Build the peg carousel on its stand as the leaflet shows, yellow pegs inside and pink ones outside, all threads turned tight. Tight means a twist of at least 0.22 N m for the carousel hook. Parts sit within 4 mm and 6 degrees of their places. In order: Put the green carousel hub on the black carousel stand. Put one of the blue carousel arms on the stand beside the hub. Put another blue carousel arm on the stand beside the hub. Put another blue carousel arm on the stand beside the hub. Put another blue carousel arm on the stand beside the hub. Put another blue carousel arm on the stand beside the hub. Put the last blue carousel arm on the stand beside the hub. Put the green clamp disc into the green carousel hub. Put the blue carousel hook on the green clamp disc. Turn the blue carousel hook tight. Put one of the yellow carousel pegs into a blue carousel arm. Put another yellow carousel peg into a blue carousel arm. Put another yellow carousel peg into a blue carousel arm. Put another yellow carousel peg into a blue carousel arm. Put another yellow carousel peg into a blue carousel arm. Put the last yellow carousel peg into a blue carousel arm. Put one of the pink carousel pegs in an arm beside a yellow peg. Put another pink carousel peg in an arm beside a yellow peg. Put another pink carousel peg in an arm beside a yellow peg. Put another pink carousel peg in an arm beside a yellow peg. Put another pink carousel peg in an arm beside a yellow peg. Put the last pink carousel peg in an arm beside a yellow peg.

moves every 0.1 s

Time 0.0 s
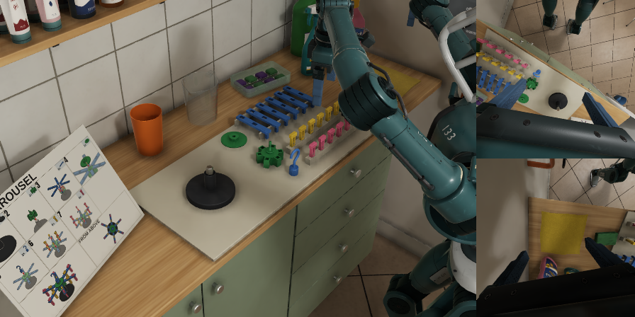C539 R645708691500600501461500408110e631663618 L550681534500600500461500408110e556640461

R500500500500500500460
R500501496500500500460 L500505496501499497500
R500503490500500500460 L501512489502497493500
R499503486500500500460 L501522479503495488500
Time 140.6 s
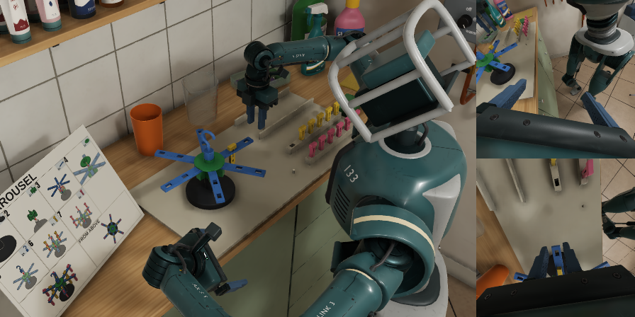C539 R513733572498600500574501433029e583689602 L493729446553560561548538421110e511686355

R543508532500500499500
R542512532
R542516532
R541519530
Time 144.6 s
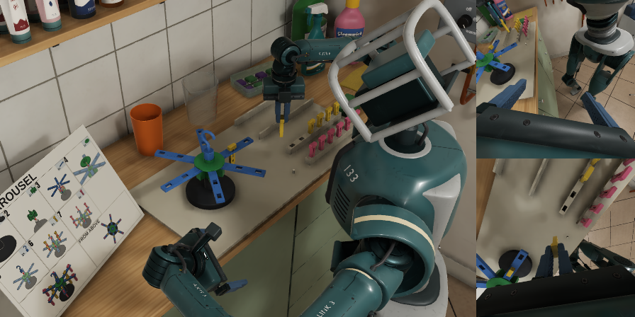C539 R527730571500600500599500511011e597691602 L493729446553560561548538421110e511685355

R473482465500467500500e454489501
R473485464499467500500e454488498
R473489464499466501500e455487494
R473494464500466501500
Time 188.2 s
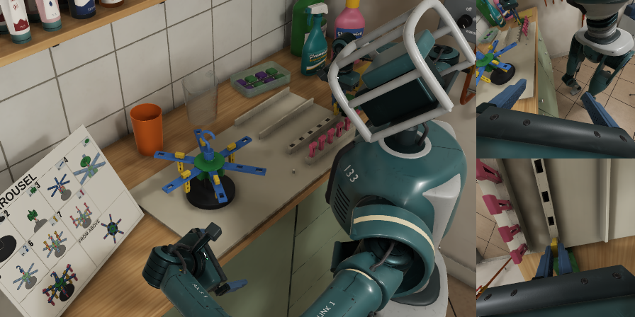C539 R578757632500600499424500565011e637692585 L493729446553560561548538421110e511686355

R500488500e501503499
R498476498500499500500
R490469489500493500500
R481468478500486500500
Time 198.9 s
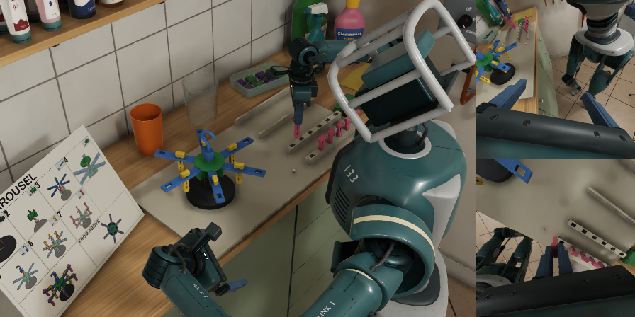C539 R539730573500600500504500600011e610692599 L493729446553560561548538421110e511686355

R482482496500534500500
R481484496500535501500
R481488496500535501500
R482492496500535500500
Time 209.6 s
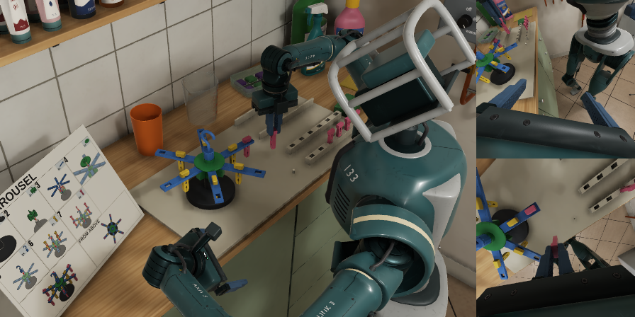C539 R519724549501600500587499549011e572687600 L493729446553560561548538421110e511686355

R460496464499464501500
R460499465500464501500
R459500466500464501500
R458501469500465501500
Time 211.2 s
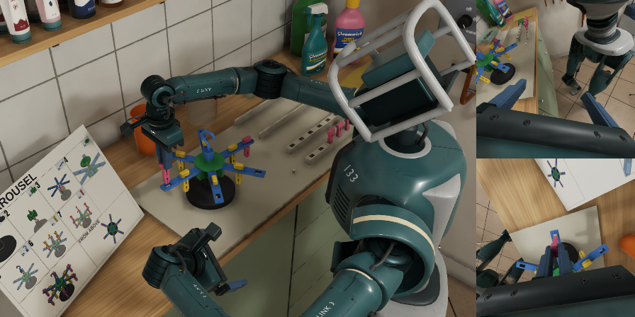C539 R453727518500600500432500573011e518686555 L493729446553560561548538421110e511686355

hold
R500502500499501498500
R500504500499502497500
R500506500
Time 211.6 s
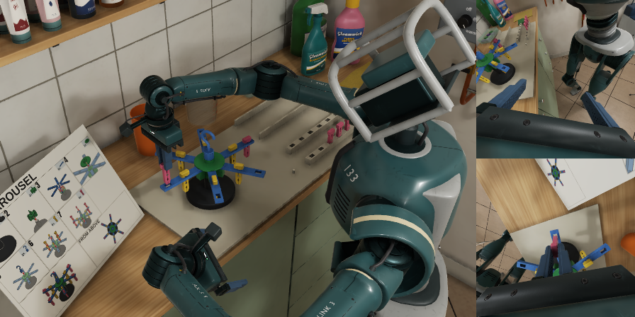C539 R453727518502600499433502574011e517686555 L493729446553560561548538421110e511686355

R501508500
R501512500
R500514501
R500509501
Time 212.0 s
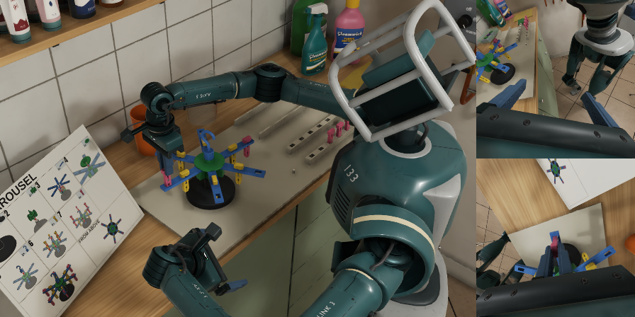C539 R453732518502600499433502574011e517689555 L493729446553560561548538421110e511686355

hold
hold
hold
hold
R501505498500498500500
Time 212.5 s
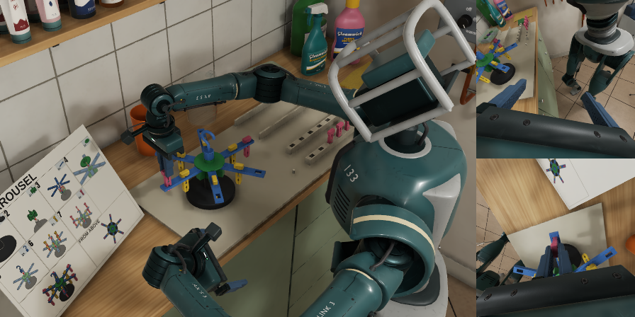C539 R453733518502600499433502574011e517689556 L493729446553560561548538421110e511686355

R503509497500496500500
R504513496500496500500
R504515496499496500500
R504514496499496500500
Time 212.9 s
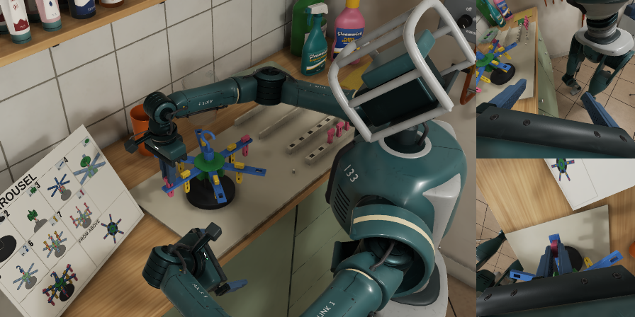C539 R455738517502600499429502570011e518692557 L493729446553560561548538421110e511686355

R503512497500496500500
R502509498
R501506499
hold
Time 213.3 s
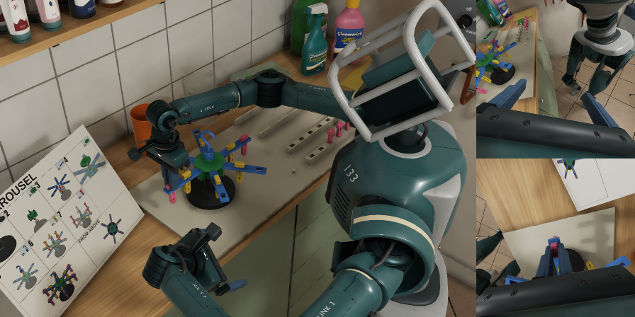C539 R455742516502600499426502568011e518694557 L493729446553560561548538421110e511686355

hold
hold
R500501501500500500518
hold
hold
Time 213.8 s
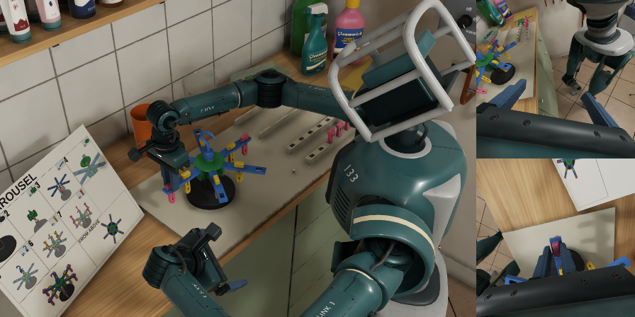C539 R456743516502600499426502568022e518694558 L493729446553560561548538421110e511686355

hold
hold
hold
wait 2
R501488500
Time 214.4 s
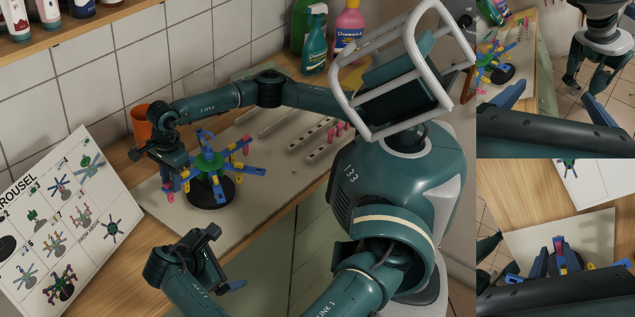C539 R456742516502600499426502568029e518694558 L493729446553560561548538421110e511686355

R504477500
R520475503
R538481507
R549489510
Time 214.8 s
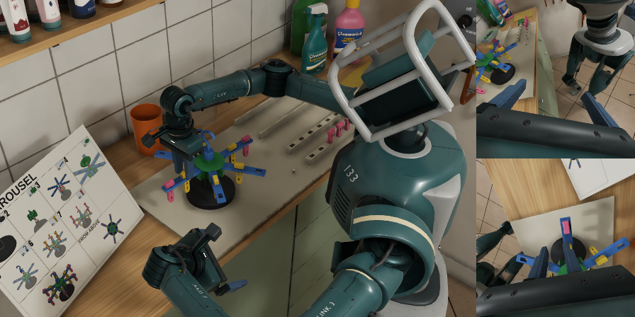C539 R467733518501600499426502568029e522691565 L493729446553560561548538421110e511686355

R555496511
R556500515
R556501520e536499537
R554501525e540500536
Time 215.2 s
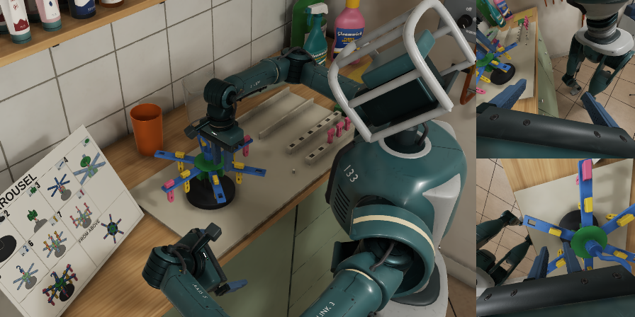C539 R491732526501600499426501568029e536691582 L493729446553559561548538421110e511686355

R550500530500500499500
R547500534
R545501537
R544501539
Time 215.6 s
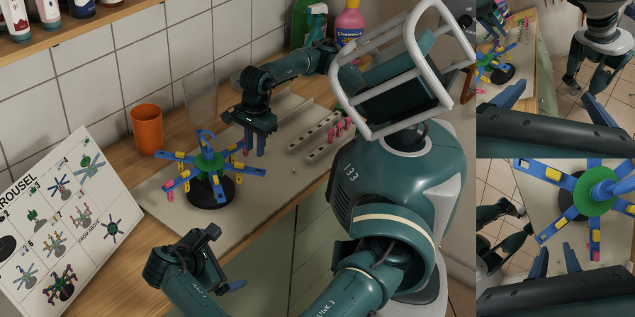C539 R512732542501600499426501568029e558692596 L493729446553560561548538421110e511685355

R544502540500499500500
R544505540
R543507539
R543509538501500499500
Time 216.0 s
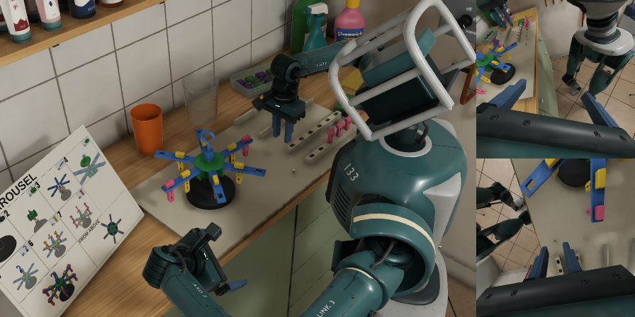C539 R531735559500600499426501567029e588692602 L493729446553560561548538421110e511685355

R543510539e571498492
R542511539e570498486
R542512537e565497479
R542512537e561497474
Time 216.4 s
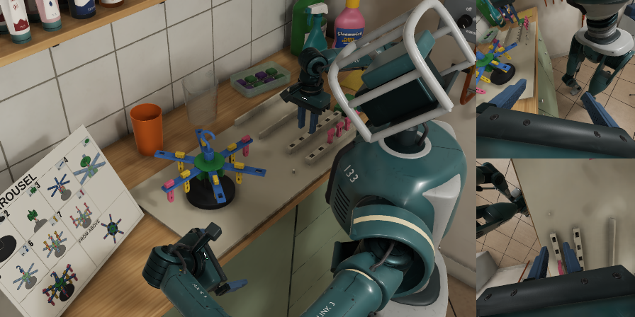C539 R549740576501600499426501567029e619691596 L493729446553560561548538421110e511686355

R542513538
R540514537
R537515533501500500500
R526517523
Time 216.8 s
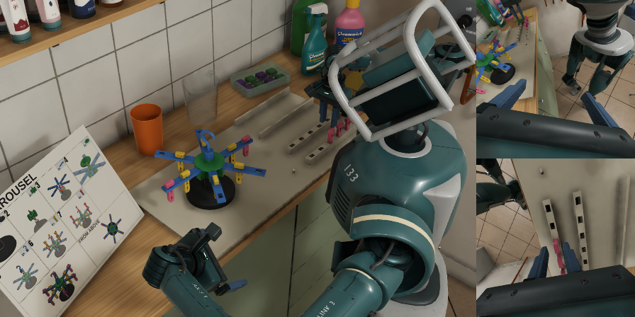C539 R566747592500600500426500567029e640689582 L493729446553560561548538421110e511686355

R514518512
R505512505
hold
hold
hold
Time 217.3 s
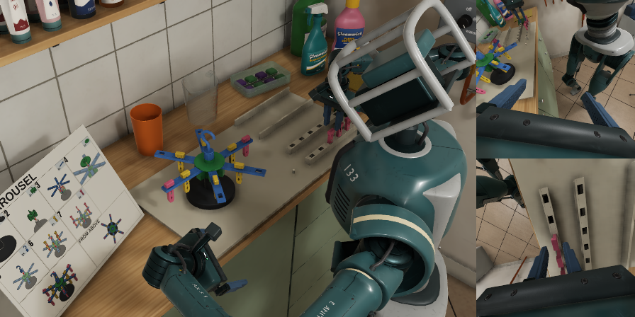C539 R568751594500600500426500567029e642688580 L493729446553560561548538421110e511686355

hold
R500505500
R500511500500501500500e499503501
R500513500
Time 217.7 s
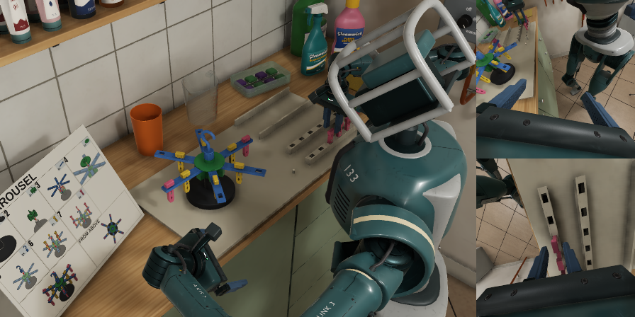C539 R568754594500600500426500568029e642688580 L493729446553560561548538421110e511686355

R500511500
R500507500
hold
hold
R500500500500500500471
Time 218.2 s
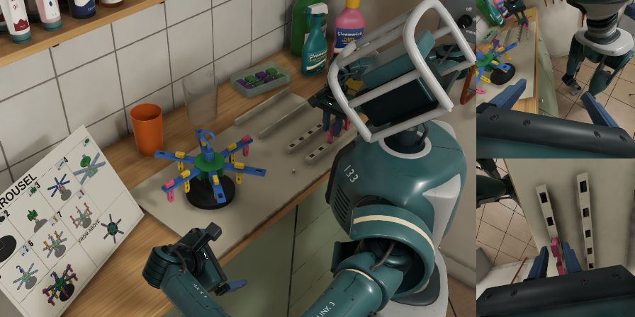C539 R568756594500600500427500568029e642688581 L493729446553560561548538421110e511686355

hold
hold
hold
hold
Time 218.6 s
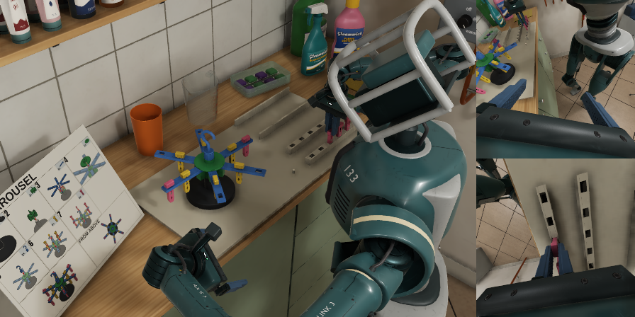C539 R568757594500600500426500568011e642688581 L493729446553560561548538421110e511686355

hold
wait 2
R500487500
R497474500500501500500
R485467497500509500500
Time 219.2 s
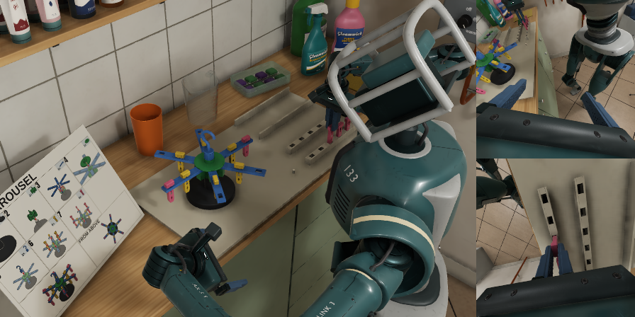C539 R568751594500600500427500568011e642688580 L493729446553560561548538421110e511686355

R470465495500519500500e477505521
R458468493500526500500e461507530 Le500498500
R450470491500530500500e450505533
R447471490500532500500e443503531
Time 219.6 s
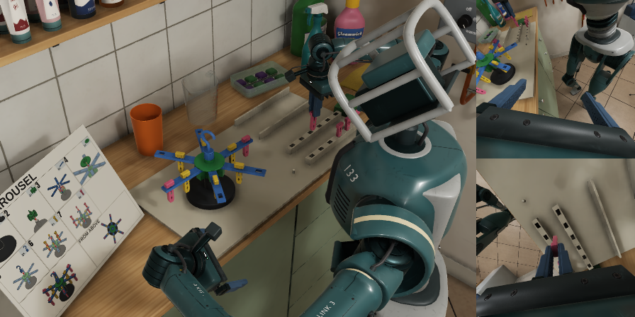C539 R551736591500600500457500590011e626690592 L493729446553560561548538421110e511686355

R447473490500533500500e440505526
R446477490500534501500
R443481490500535501500
R443488490500536500500
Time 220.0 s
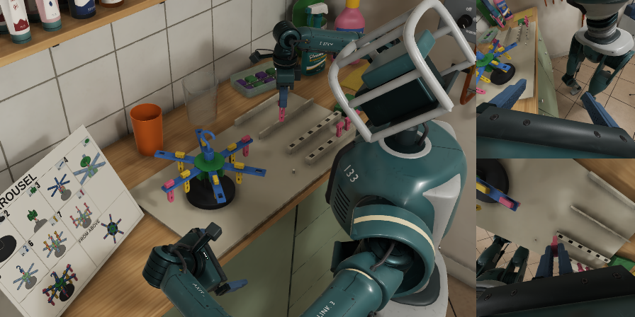C539 R527725586500600499507501600011e598692602 L493729446553560561548538421110e511686355

R443493489501536500500
R442497489501536500500
R443499490501536501500e444497491 Le500501500
R443501490501536501500e449495487
